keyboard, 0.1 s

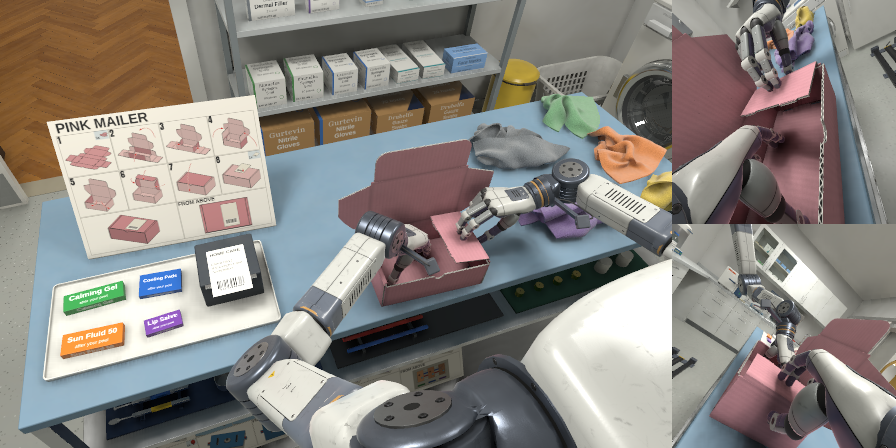R 298 749 659, -55 82 -14, -80 -57 -19, 44, tips 15 18 124, 24 77 125, 6 76 125, -10 40 66, -22 39 59. L 166 818 629, 1 100 4, -65 3 -76, 96, tips 15 13 122, 24 -106 124, 6 -106 125, -10 -40 66, -21 -39 59. Base. Camera 833, 1 74 68, 100 -1 0

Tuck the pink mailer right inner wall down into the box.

R> a2 f3 s1 i1 l5 index -1 0 0 L> x6
